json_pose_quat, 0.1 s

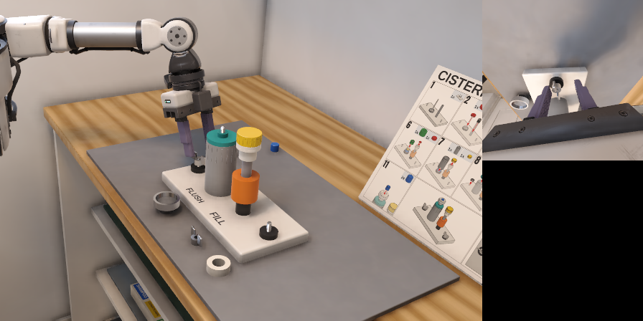R 669 114 73, 7 -30 -95, 98 22 1, 45. Base. Camera 161 -782 595, 50 73 -47, 84 -53 7
{"arm": {"position": [0.669, 0.114, 0.073], "rotation": [0.123, 0.619, 0.770, -0.096], "gripper": 0.045}, "base": [0.000, 0.000, 0.000]}

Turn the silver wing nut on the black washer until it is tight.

{"arm": {"position": [0.680, 0.126, 0.073]}}
